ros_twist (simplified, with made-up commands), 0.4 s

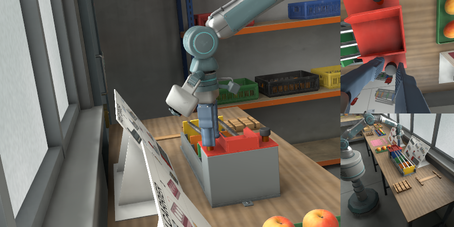R 445 -571 1013, -1 -1 -100, 98 19 -1, 32. Base. Camera 1349 -154 1343, -84 -48 -24, -47 87 -11

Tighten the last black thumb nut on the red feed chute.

twist: {linear: {x: -0.035, y: 0.048, z: 0.142}, angular: {x: 0.00, y: 0.00, z: 0.00}}
gripper: {position: 0.032}
cmd_vel: {linear: {x: 0.000, y: 0.000}, angular: {z: 0.000}}
